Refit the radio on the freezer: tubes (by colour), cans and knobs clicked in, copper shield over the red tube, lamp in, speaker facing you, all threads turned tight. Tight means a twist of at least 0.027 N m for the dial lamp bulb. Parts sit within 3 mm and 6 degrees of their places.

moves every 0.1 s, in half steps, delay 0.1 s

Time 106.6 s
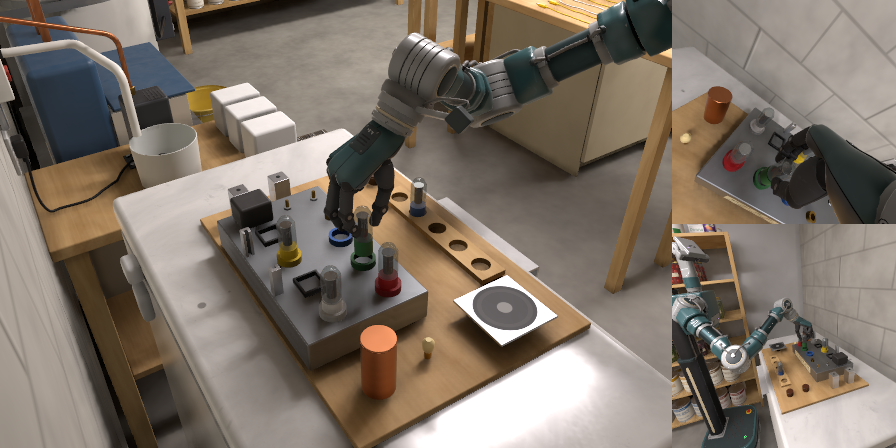C537 R505634424500600500413500450020t515529624i523563625m506564625r490542556l478542551e563623500

R504500499
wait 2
R503502499
R503506499501500503500
R504510499
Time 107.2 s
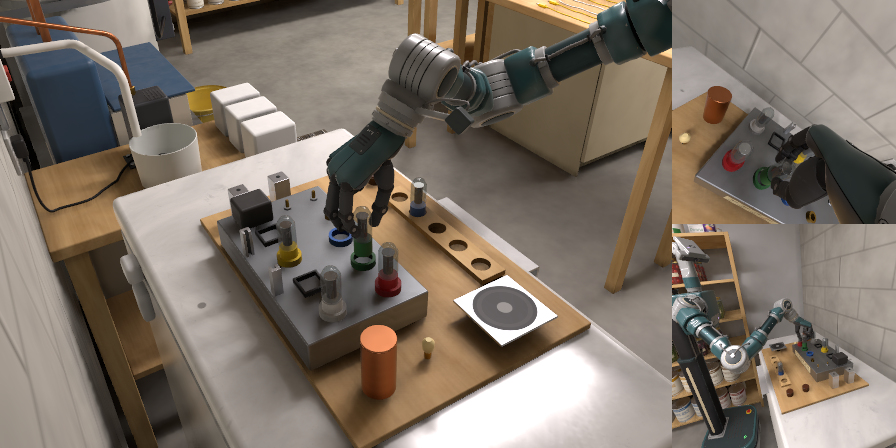C537 R505634424500600500413500450020t515529624i523563625m506564625r490542556l478542551e564623500

R505510497
R503510499
R503510499
R503512499t503520494i499490497m499490496r500501500
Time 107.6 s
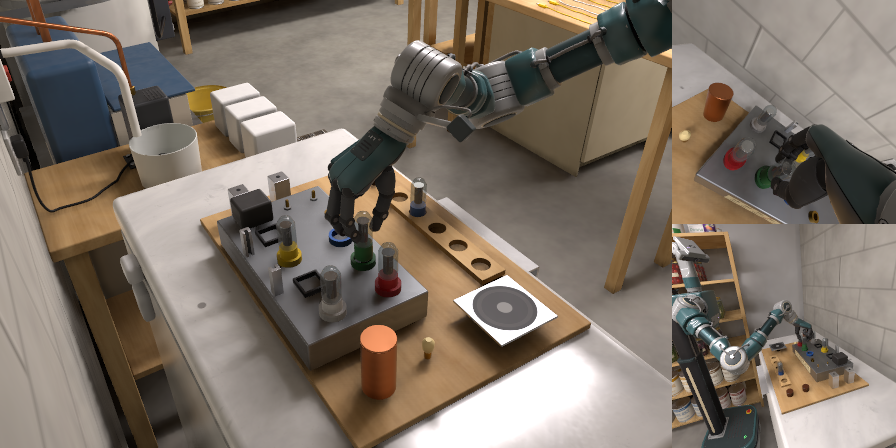C537 R506637424499600500413499450020t515529624i523563625m506564625r490542556l478542551e565624500

R503512499t504530489i498485495m499485494
R503512499t504532487i498484494m499484493
R504510499t504533487i497483494
R504512499m500483492
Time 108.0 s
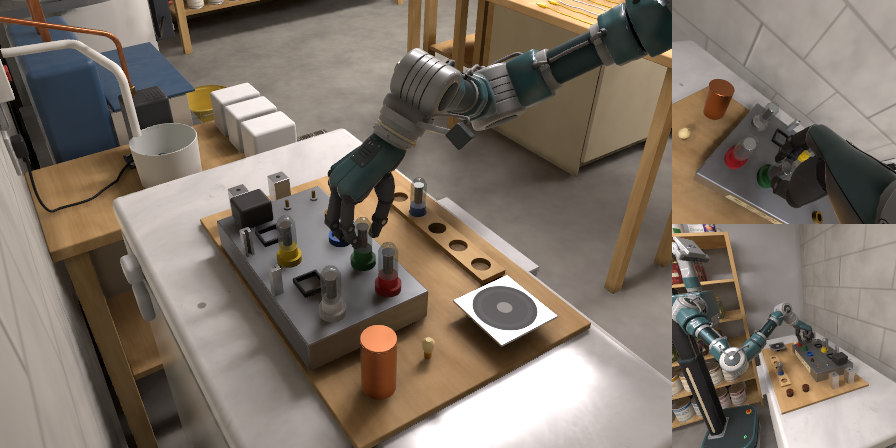C537 R505639424499600500413499450018t516530624i524563625m506563625r490543556l478542551e565625501

R504518499
R504522499
R506526502
R506528502
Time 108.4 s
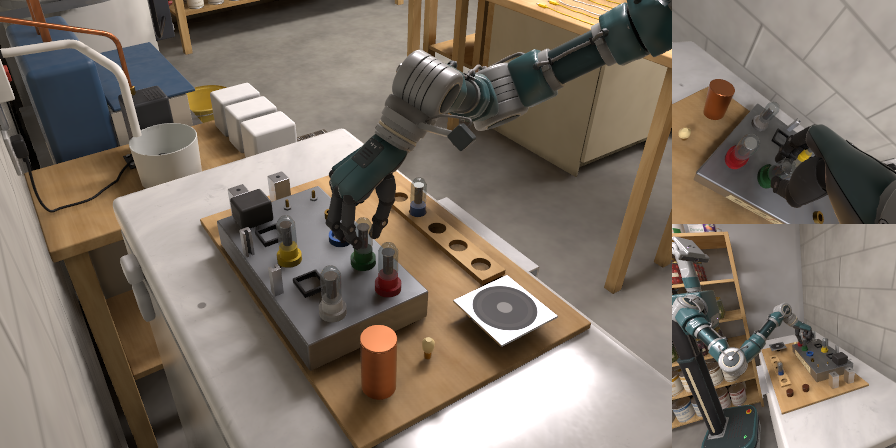C537 R506640424498600500413498450018t516530624i524563625m506564625r490543556l478542551e566626501

R508534503
R501500498500500500500
R501498498501500498500
hold
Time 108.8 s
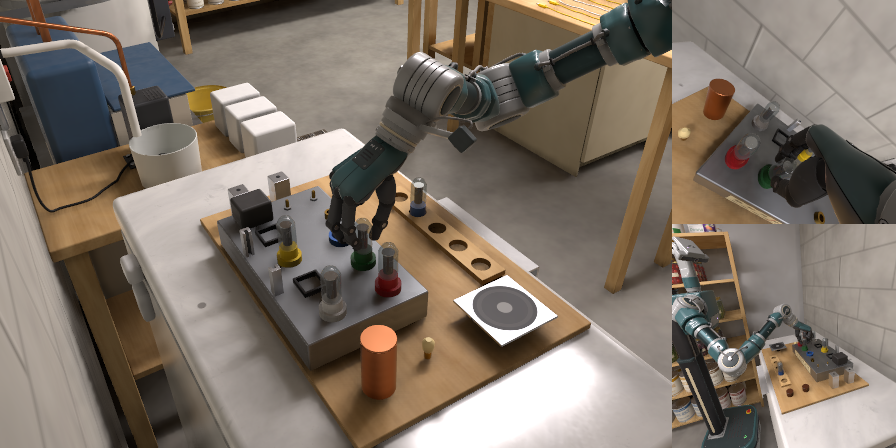C537 R506640424498600499413498450018t516530624i524563625m507564625r490543556l478542551e566626501

Rt502533486m499485494
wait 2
R504498501503500499500t502527490i498487496m499487495
R504496501t501511497i499495498m500495498
Rt500499500i500500499m501500500
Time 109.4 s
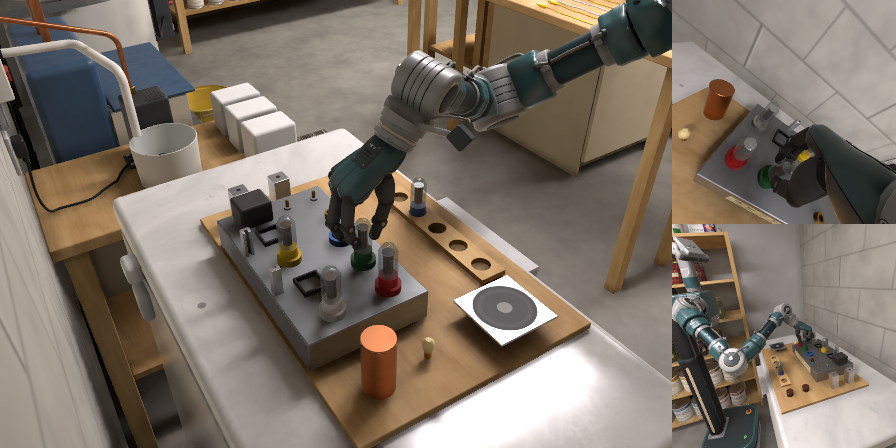C537 R505640424499600500413499450018t516530624i524562626m506563625r490543556l478542551e566626501

R504496499t500499500i500501500m501501500
Rt500498500i500501500m500501500
R503490499t500498500i499501500m500502500
R503470499t499495500i499504500m500504500r500500501l500500501
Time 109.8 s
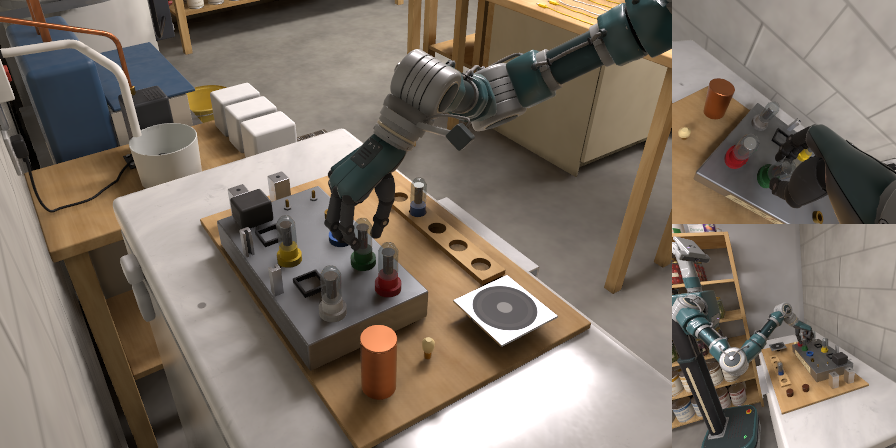C537 R505639424499600500413499450023t517527625i524565626m507566626r490543556l478542551e566625501

R504446501t499491500i499510499m500510499r500497503l500499504
R515430520t499493500i500509500m500507500r500497504l500499503
R526430542i500505500r500500505l501498505
R542456571r500500504l501500503
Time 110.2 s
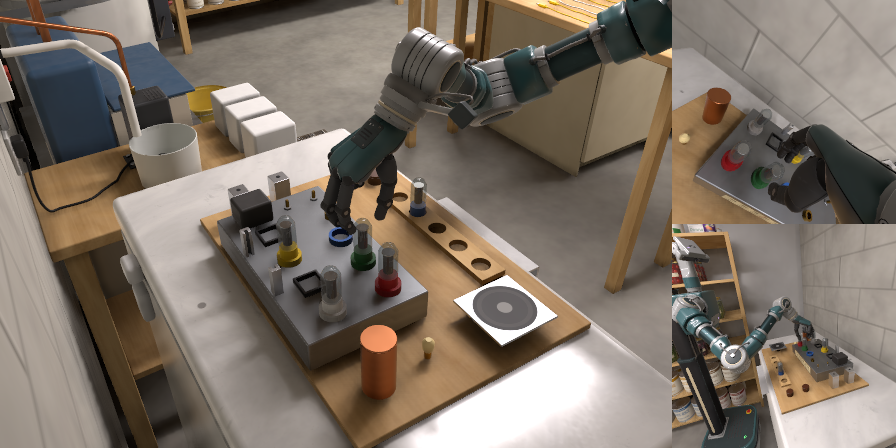C537 R506631425499600500413499450039t516520625i523573625m507574625r490541559l478541554e563622501

R550490589l500500503
R556518597501500498500r500500502l500500502
R556528597r500500502
R556534592t500501500r500500502
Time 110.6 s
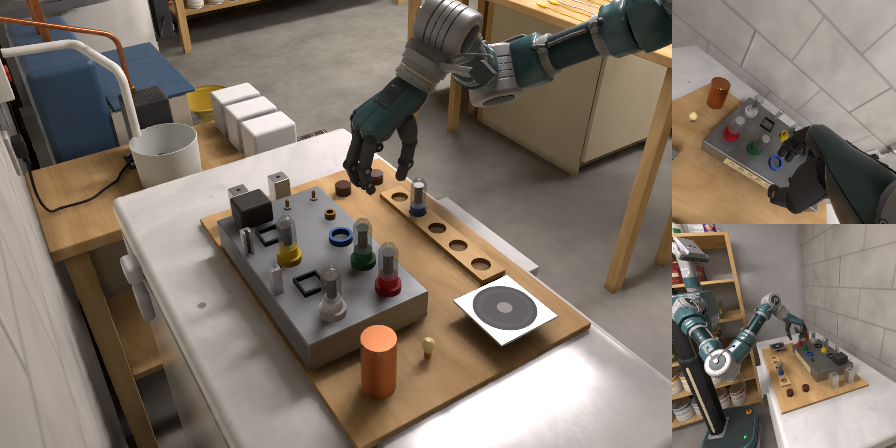C537 R515626441499600500413499451041t515519625i523574625m507574626r490541563l478540557e570621516

R554538592r500500502l501500501
R549538586
R544536576r500500501
R534532556501498498500l500499501
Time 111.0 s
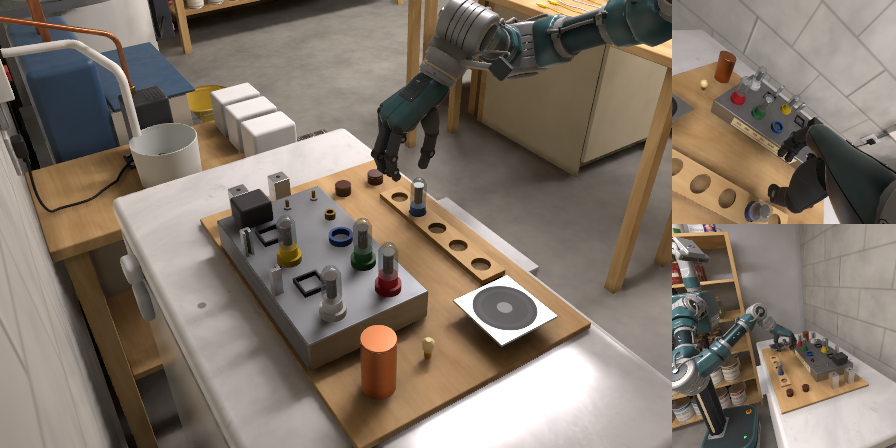C537 R525634460499600500413499450040t515519625i523574625m507574626r490541565l479540559e587617537

R523528533
R510516514
R503506503
hold
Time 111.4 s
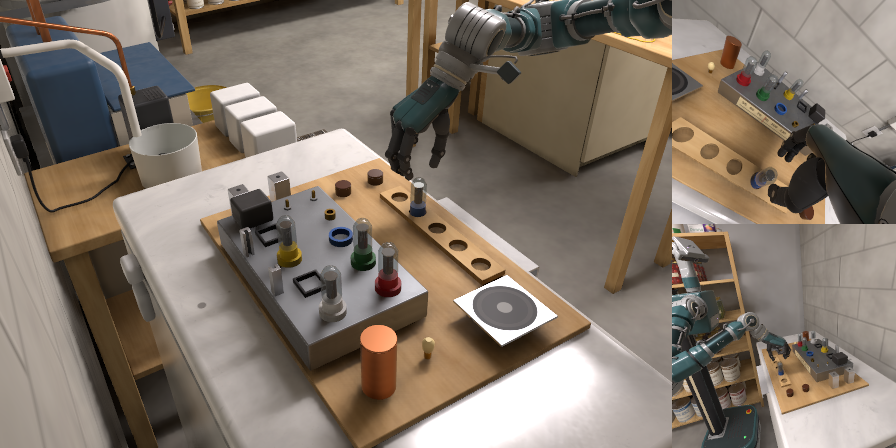C537 R530639468500600500414500450040t515519625i523574625m507574626r490541566l478539560e597612546

hold
hold
R504516499t500502500i500499500m499499500
R507534498t500508499i500496500m499496499r500500499l501500499
R507548498t500502500i500499500m500498500r500499500l501500500
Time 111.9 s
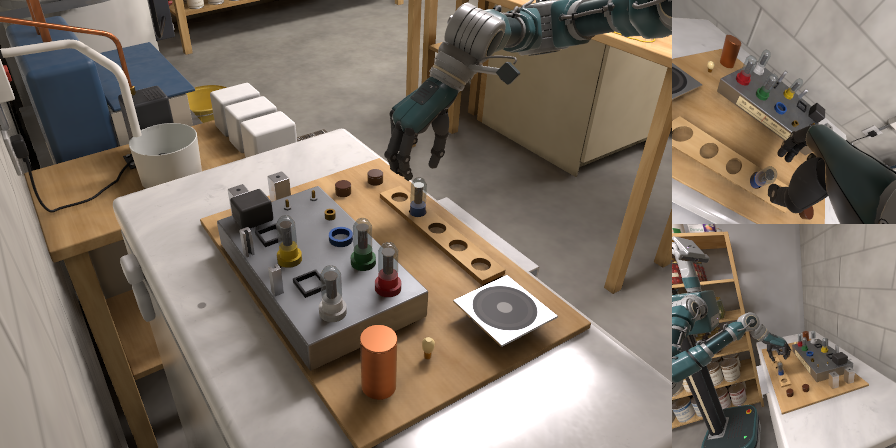C537 R530639468500600500414500450040t515519625i523574625m507574626r490541566l478539560e597612546

R503546499t500507499i500496499m500496499r500500499l500500499
R503540499t499500500i500498500m500498500r500500501l500500501
R503530499t500503500i500496500m500495500
R503518499t500502500i500497500
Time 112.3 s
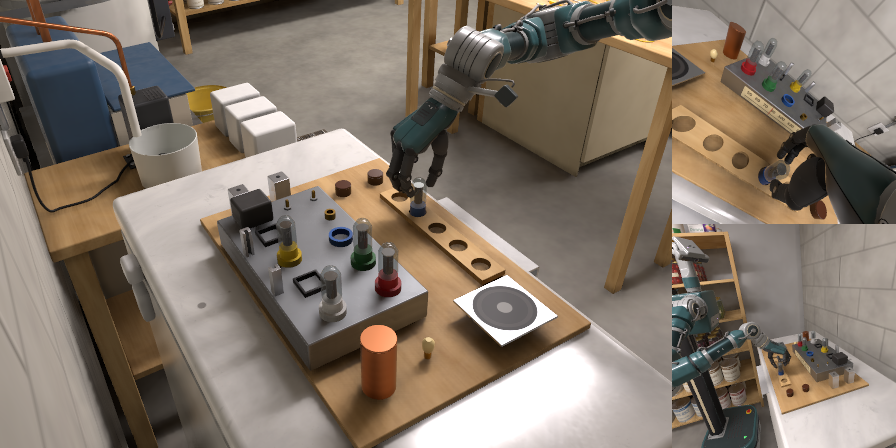C537 R531648468500600500414500450030t515525624i523571625m506570625r490540565l479539559e601615546

Rt500503500i500496500m500496500
Rt500503500i500496500m500495500
Rt500503500i500496500m500495500
Rt500498500i500498500m500501500
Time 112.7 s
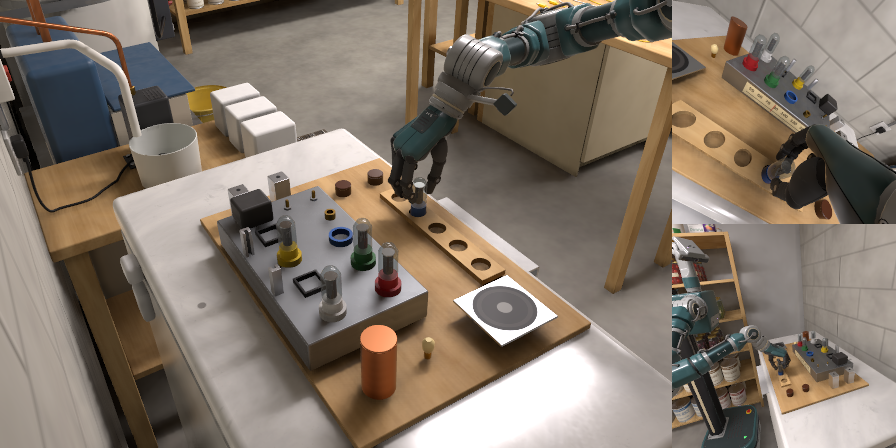C537 R531652469500600500414500450023t515528624i523566625m506565625r490540566l479539560e601616546

Rt500506499m500498499r500500499l500500499
Rt501513497i500496499m500495498r500500497l501500497
R499488496t502518495i499493498m500492497
R495466490r500500497l501501497
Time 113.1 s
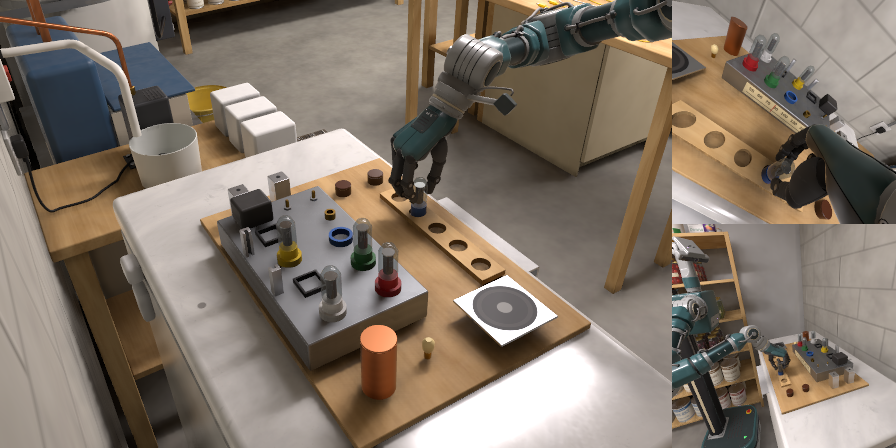C537 R531652469500600500414500450021t515529624i524565625m506564625r490540565l479539559e601616546

R477450475t501516495i499491497m499491497r500500497l501500497
R454444455500502500500r500500497
R435450436r500500497l500500498
R427454427r500500497l500500498
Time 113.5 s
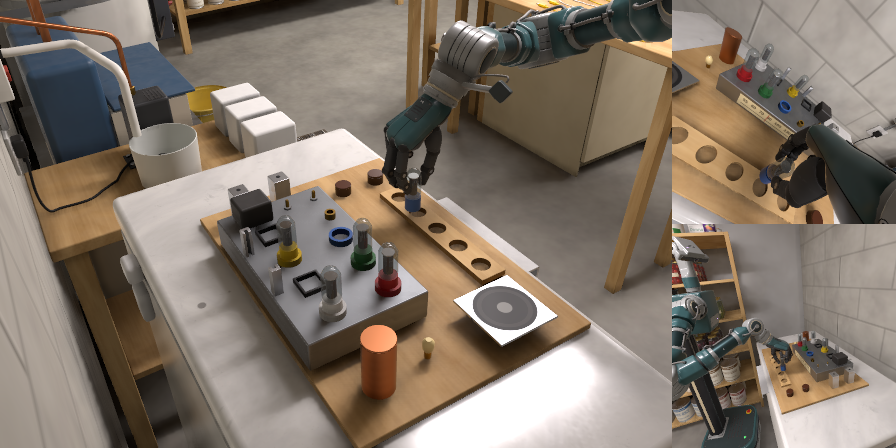C537 R526644464500600500413500450019t515530624i524565625m506563625r490540561l479539555e593618541

R426460425
R425462427r500501497l500501498
R429468428
R434476434
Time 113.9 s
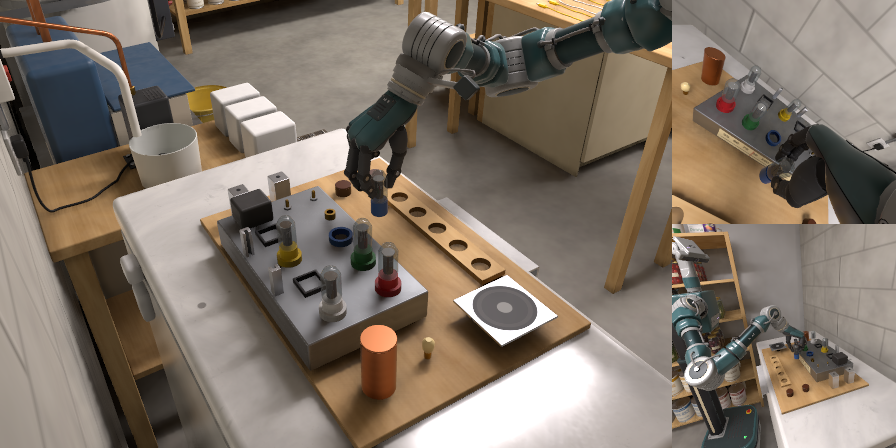C537 R511636450501600500413501450019t515530624i524565625m505563625r490540558l479539553e576622522

R445488444
R462502462r499501499l500501499
R480508478
hold
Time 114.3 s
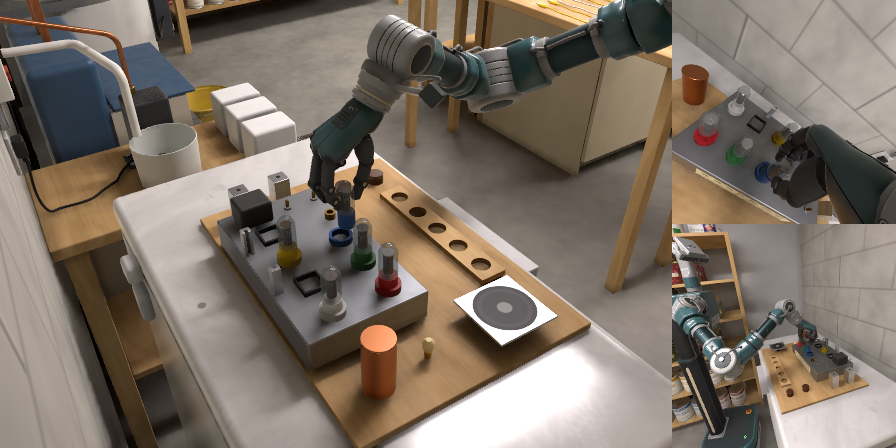C537 R499633439501600500413501450019t515530624i524565625m505563625r490541557l479540552e566621509

Ri498491497m501493497r500502499l500501499
hold
hold
Rt501513496i498492498m500494498
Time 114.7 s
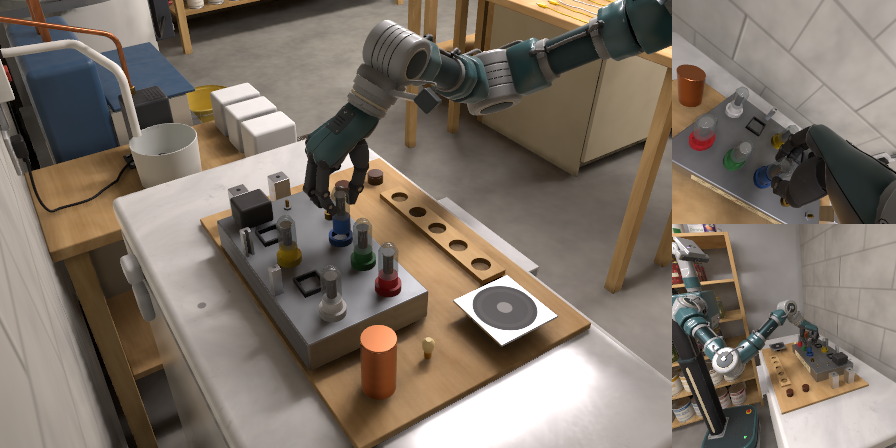C537 R498634438500600500413500450019t515530624i524565625m506563625r490543556l478542551e566621508

R502504501499500502500t501511497i499493498m500496498
R501508503
R501510503499500502500
R502510501t501512496m500495498
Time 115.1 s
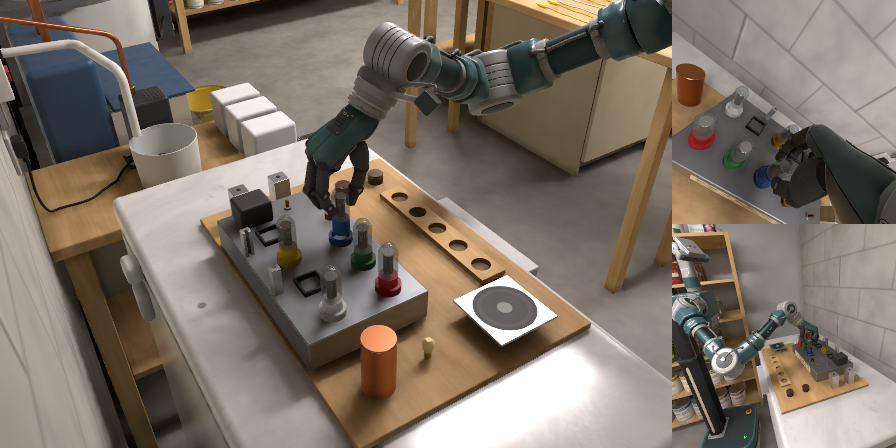C537 R498635438500600500413500450019t515530624i524565625m506563625r490543556l478542550e566622508

R503510499t501513496i498492498m500494498
R503510499t501514496
R503510499t502520494i498489497m499491497l500500501
R503512499t502522493i498487496m499490496
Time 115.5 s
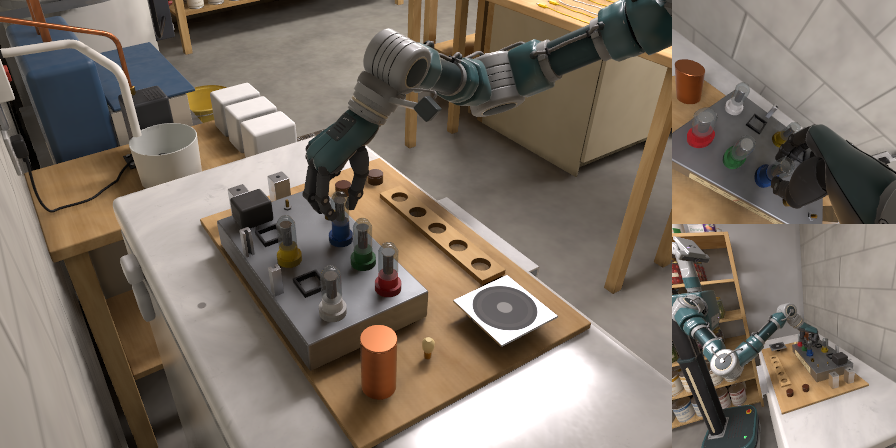C537 R497637438499600499413499450019t515530624i524565625m506563625r490543556l478542550e567623509

R503512499
R504512499t502522492m500490496l501500500
R504514499t502524492i498486496m500489496
R504518501t503527490i497484495m500488495
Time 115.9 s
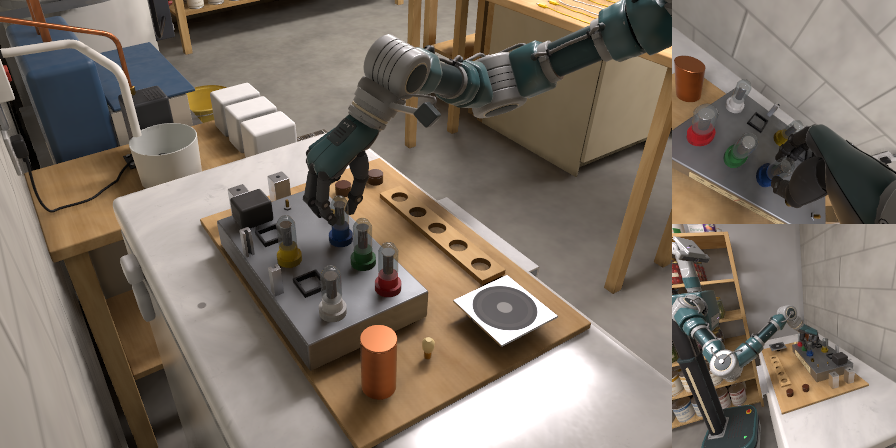C537 R497639438499600499413499450018t515530624i524565625m506563625r490543556l478542551e568624509

R504522501t503529488i497483494m500486494
R506526502503500499500t504531487i497482494
R506530500
R508534503i498483494m499485493
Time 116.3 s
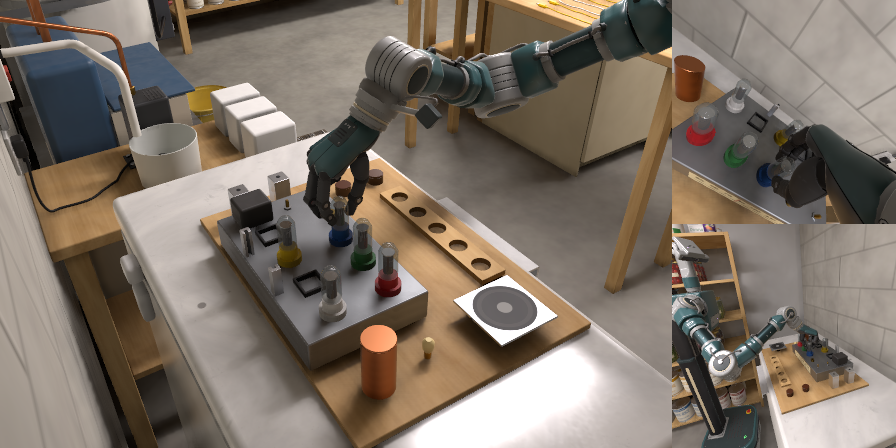C537 R497640438498600499413497450018t515531624i524565625m506563625r490543556l478542551e568624509

R501500498500500500500
R501498498501500498500
hold
Rm501489495
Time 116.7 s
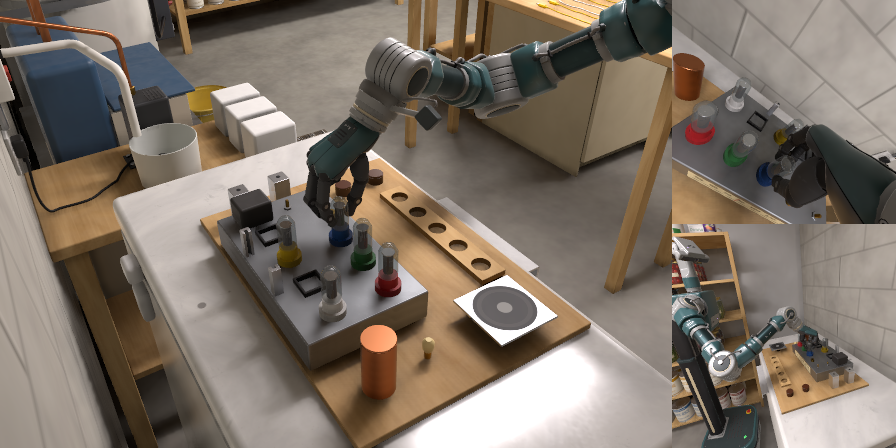C537 R497640439498600499413498451016t515531624i525565625m505560624r490543556l478542551e569624509

hold
hold
R505494497503500499500t502528488i496485495m500489495
R505492497t501513496i498493498m500495498
Rt500499500i500499500m499500500
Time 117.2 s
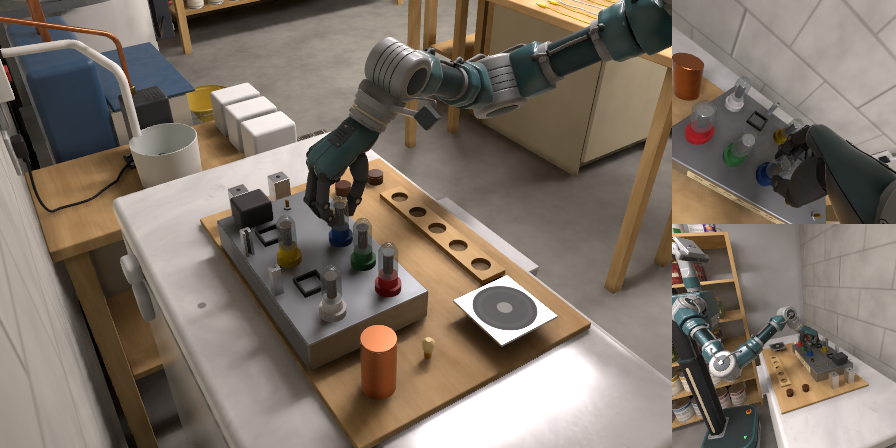C537 R497640439498600500413498451017t516532624i525565625m506561625r490543556l478542551e568624509

R503492497t500499500i501501500m500501500
R503492497t500498500i500501500m500501500
R503490497i500502500m500502500
R503472497t501497499i500504499m500503499
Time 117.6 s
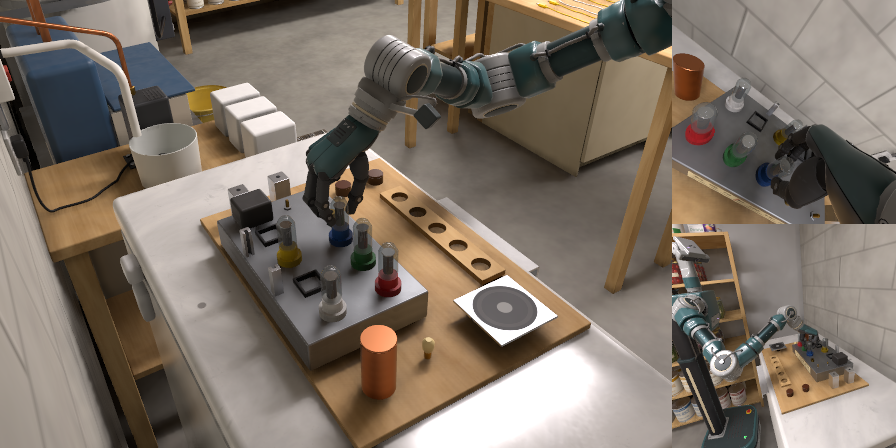C537 R497639439499600500413499451021t515529624i526567626m505563625r490543556l478542551e568624509

R501448503t500490500i499508499m501511499r500498504l501498502
R489432520i499506500m501512500r500499503l500499503
R475434542501500498500t499496501i499501501m501505501r500498507l501498506
R459464566t500496501i499502501m500504501r500499504l500499504
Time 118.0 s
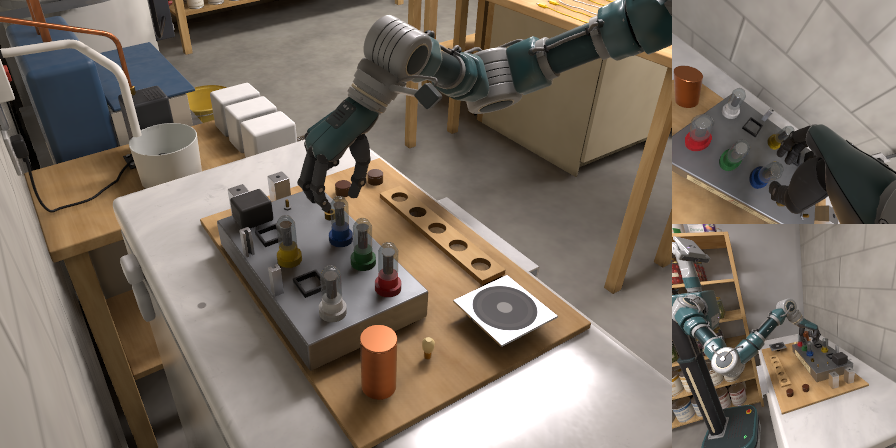C537 R497631440498600500413499451037t515521624i525574625m506573625r490542558l478541553e565620508

R449498584i499502500
R442524590t500498500m500502500r500500502l500500502
R442532590
R443538588r500500502
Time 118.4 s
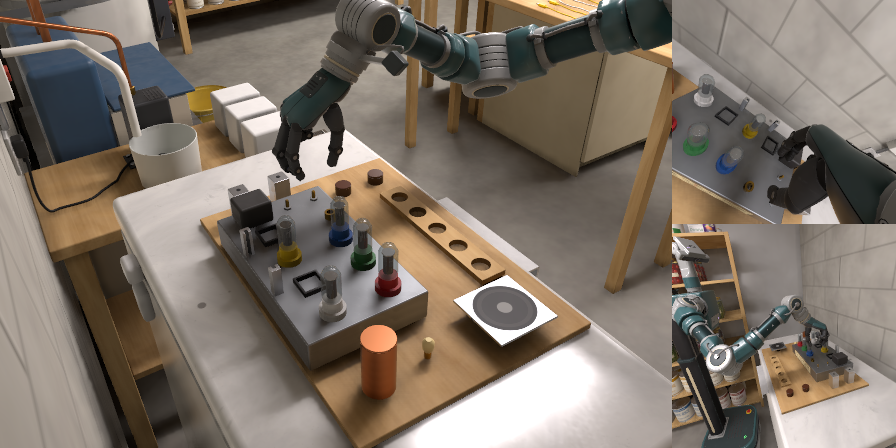C537 R487628455500600500413500451044t515518625i524576626m506576625r490541563l478540557e565616514

R446540587r500500502l500500501
R450542580
R456542570r500499501
R469540549502498501500r500499501l501500501
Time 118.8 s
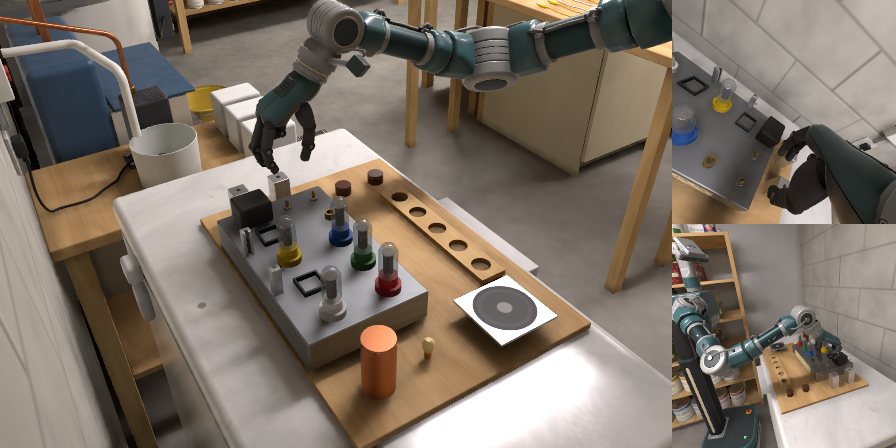C537 R475636473500600500413500451043t515518624i523576626m506576625r490541565l478540559e567614517

R482532528
R494516511
R501504503
hold
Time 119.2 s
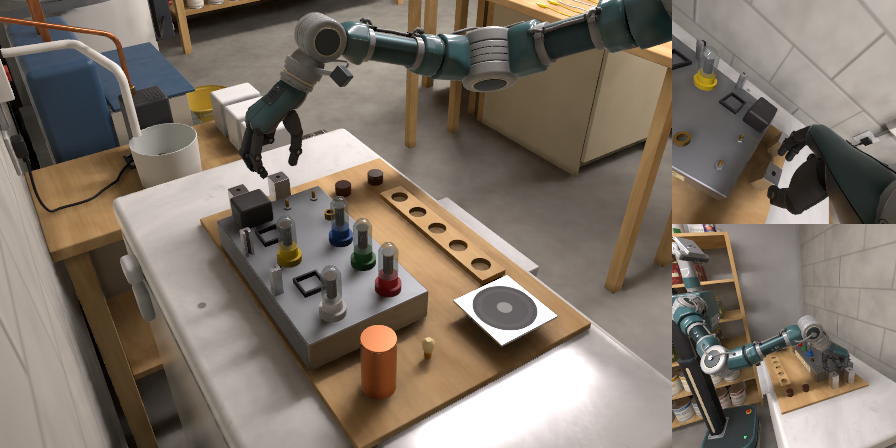C537 R470643480500600500414500450043t515518624i523576626m506576625r490540566l479539560e566615517

hold
R503516499500502500500t500502500i500498500m500498500
R504534499t500507499i500496499m500496499r500500499l500500499
R504540499t500502500i500498500m500498500r500501500l500499500
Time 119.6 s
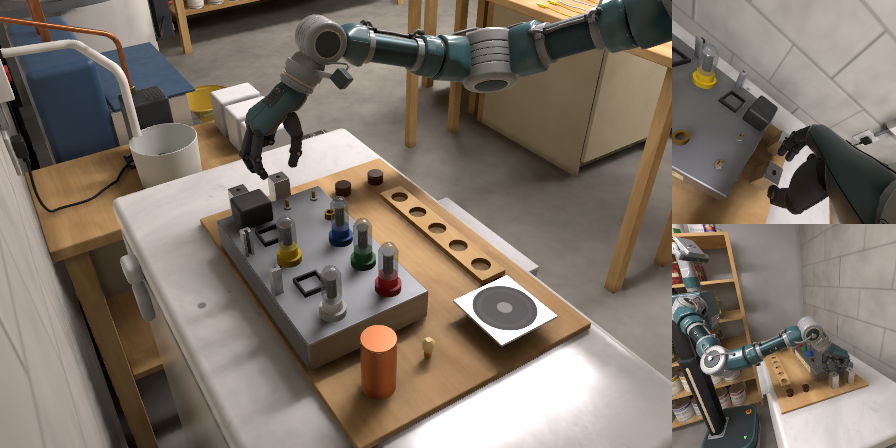C537 R470645480500600500413500450042t515519624i523575626m506575625r490540566l479539560e567615517

R503530499t500504500i500495500m500495500
R503516497t500503500
Ri500495500m500495500
Rt500503500i500495500m500495500r500499500
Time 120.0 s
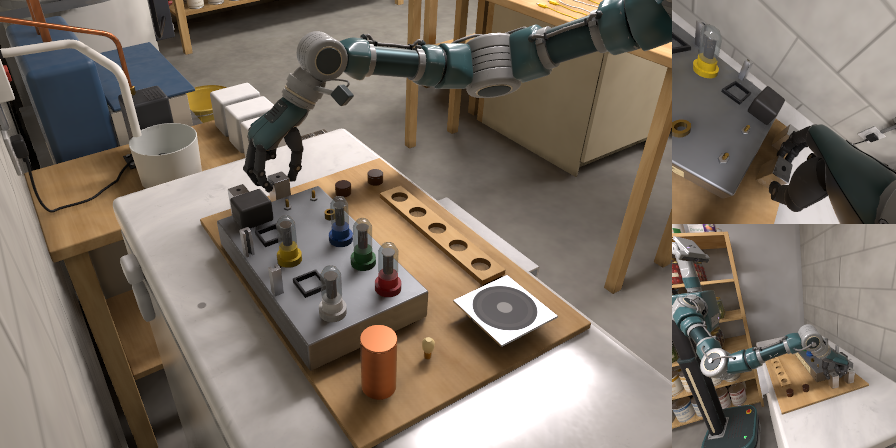C537 R470651480500600500413500450031t515524624i523570625m506570625r490541566l479539560e568617516

R503498499t500503500i500495500m500495500
Rt499498500i500495500m500498500
Rt500511498i499495499m500495498r500500499l500501499
Rt502524493i499490497m499490496r500500497l501500498
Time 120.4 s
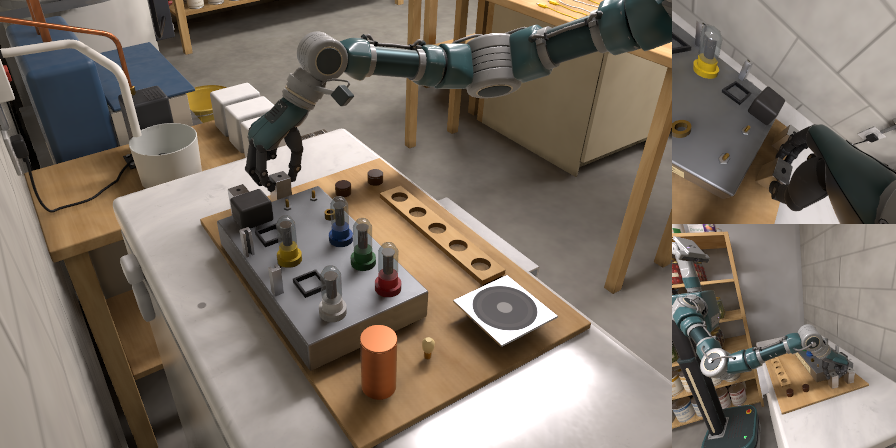C537 R470650480500600500413500450028t515523624i524566626m506567626r490540566l479539560e568617516

Rt504535487i498486495m499486494l501500497
Rt504532488r500500497l501500497
R503484497t504533487i498483494m500483493r500500497
R504460495r500500497l501500497
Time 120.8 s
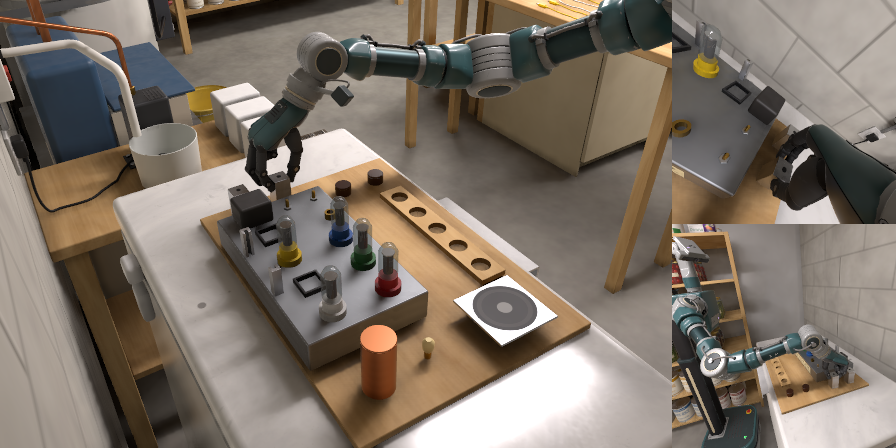C537 R470651480500600500413500450024t515527624i523566626m506566625r490540563l479539557e568617516

R507430485r500500497
R513410468
R518402447r500501497l500501498
R522408427
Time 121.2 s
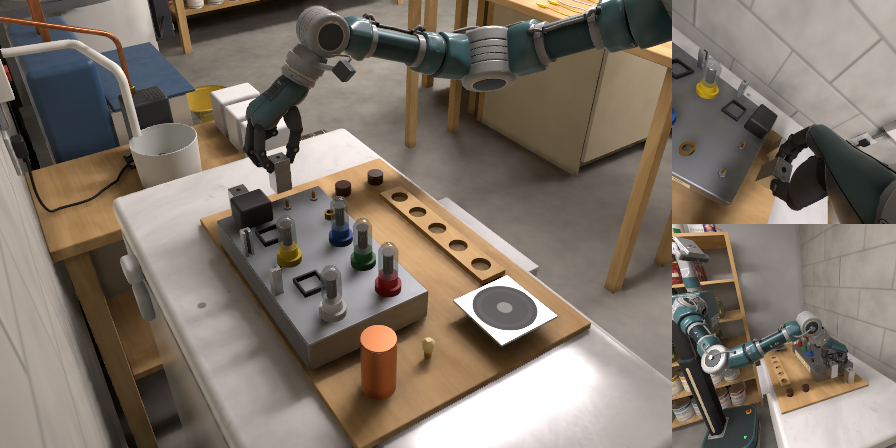C537 R472637476500600500413500450024t515527624i524565625m507566625r491540560l480539554e566614516

R525422413
R525434405r499501499l500501499
R527444399
R530450396498500499500
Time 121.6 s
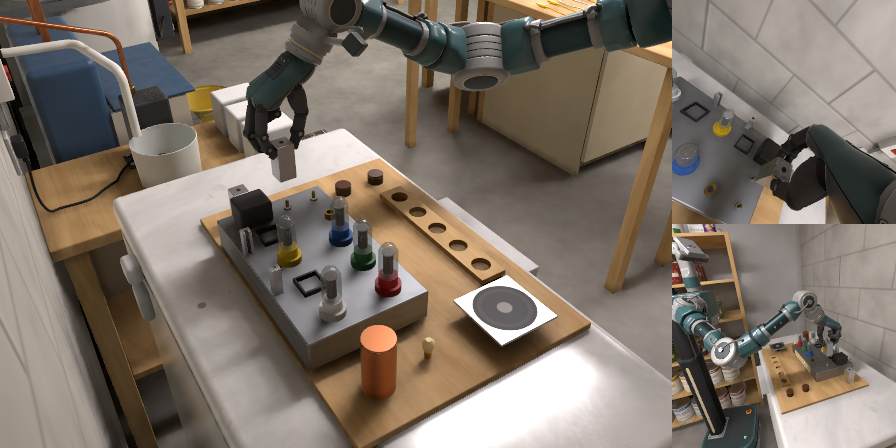C537 R476622459500600501413500450024t515527624i524565625m507566625r490541557l479540552e560610510

R532458393r500501499l500501499
R532464391
R531476388
R531488388r500501499
